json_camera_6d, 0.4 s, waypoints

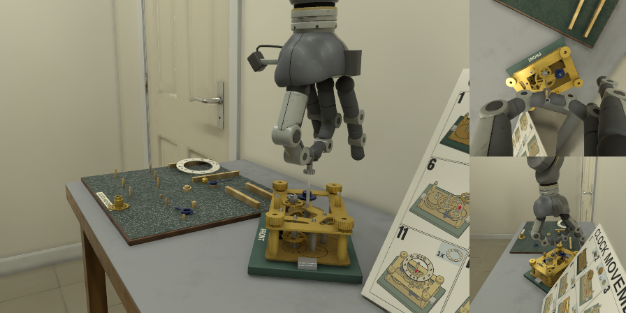R 109 4 567, 3 96 28, 64 -23 73, 3, tips 0 -15 158, 30 100 175, 0 12 160, -30 95 176. Base. Camera 267, 1 -97 -22
{"arm": {"position": [0.109, 0.004, 0.567], "rotation": [-0.764, -0.159, 0.626, 0.645, -0.234, 0.728], "gripper": 0.003, "thumb": [0.000, -0.015, 0.158], "index": [0.030, 0.100, 0.175], "middle": [0.000, 0.012, 0.160], "ring": [-0.030, 0.095, 0.176]}, "base": [0.000, 0.000, 0.000]}

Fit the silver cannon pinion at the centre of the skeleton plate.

{"arm": {"position": [0.110, 0.007, 0.568], "rotation": [-0.761, -0.157, 0.629, 0.648, -0.235, 0.725], "gripper": 0.000, "thumb": [0.000, -0.013, 0.157], "index": [0.030, 0.099, 0.175], "middle": [0.000, 0.006, 0.157], "ring": [-0.030, 0.094, 0.177]}, "base": [0.000, 0.000, 0.000]}
